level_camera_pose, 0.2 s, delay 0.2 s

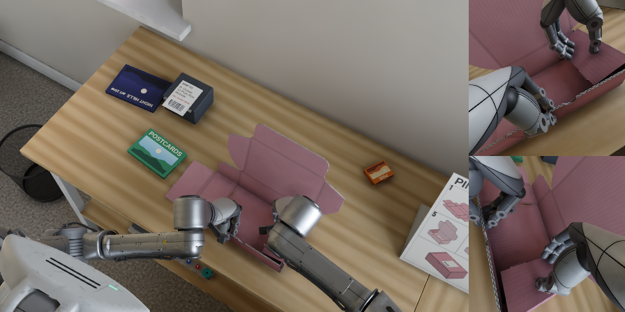R 163 1243 486, 8 97 -25, -12 25 96, 36, tips 14 25 135, 25 77 136, 6 77 135, -11 78 131. L 26 1271 491, 10 97 -22, -59 -12 -80, 0, tips 16 -35 133, 24 -48 133, 6 -48 131, -12 -48 130. Base. Camera 1323, 2 87 50, 100 -3 0
R541811371508597475488525596036t500500500i500500500m500500500r500500500 L506818373510597478441488420000t500500500i500500500m500500500r500500500 B500500500

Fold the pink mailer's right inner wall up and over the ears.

R546809369516592463456540580055t499491500i500508500m500511500r499512500 L506820373509597478441488420000t505460481i493520488m500505497r500503499
